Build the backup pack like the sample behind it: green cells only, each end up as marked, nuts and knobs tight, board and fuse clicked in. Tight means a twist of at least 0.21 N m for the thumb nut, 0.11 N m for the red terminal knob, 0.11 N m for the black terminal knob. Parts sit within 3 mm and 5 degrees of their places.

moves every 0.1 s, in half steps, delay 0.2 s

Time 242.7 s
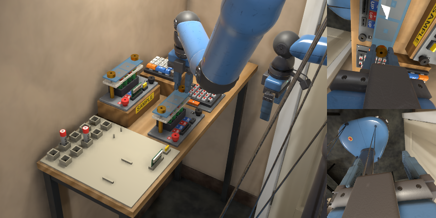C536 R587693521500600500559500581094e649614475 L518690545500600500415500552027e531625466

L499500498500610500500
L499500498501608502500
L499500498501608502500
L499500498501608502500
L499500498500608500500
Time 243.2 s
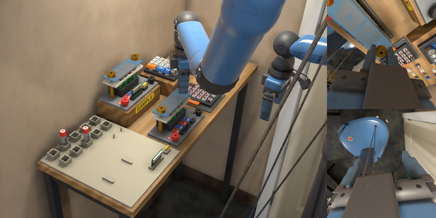C536 R587693521500600500559500581094e649614475 L518690545500600501501499600027e531625466

L499500498500608500500
L499500498501610502500
L499500498499610503500
L499500498499608503500
L500500500498608501500
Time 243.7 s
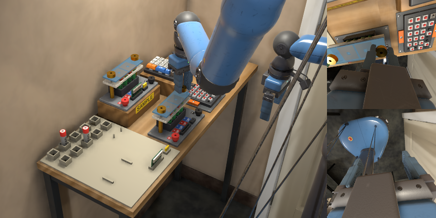C536 R587693521500600500559500581094e649614475 L518690545500600501592500540027e531626465

L500500500498608501500
L500500500501608502500
L500500500501608502500
L500500500501608502500
L500500500501608502500
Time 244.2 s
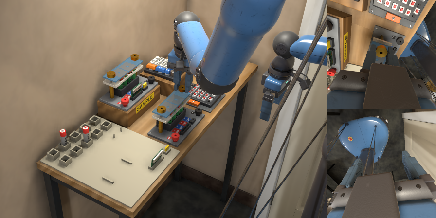C536 R587693521500600500559500581094e649614475 L518690545500600501587500451027e531626466

L500500500501610502500
L500500500501610502500
L500502500501608502500
L500502500501608502500
L499502498501608502500
